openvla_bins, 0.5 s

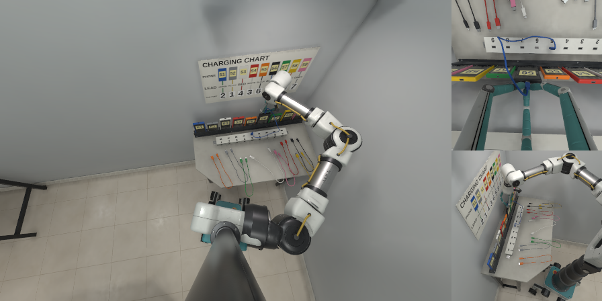R 252 -250 1057, 0 23 97, -94 -34 8, 5, tips 0 -10 200, 6 10 199, -5 2 198. Base. Camera 1086, 0 -36 -93

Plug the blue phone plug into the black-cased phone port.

127 127 126 128 128 128 8 128 123 129 132 135 130 127 128 128 128 128 128
